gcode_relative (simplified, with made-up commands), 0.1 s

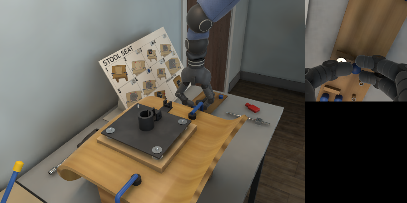R 223 -898 35, -1 0 -100, -80 61 1, 7, tips 0 -17 159, 15 8 158, -15 16 161. Base. Camera 601 -107 625, -21 -81 -54, -95 29 -7

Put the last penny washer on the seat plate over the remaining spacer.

G91 G1 X-3.9 Y-11.8 Z2.1 A0.0 B0.0 C0.0 S0.0
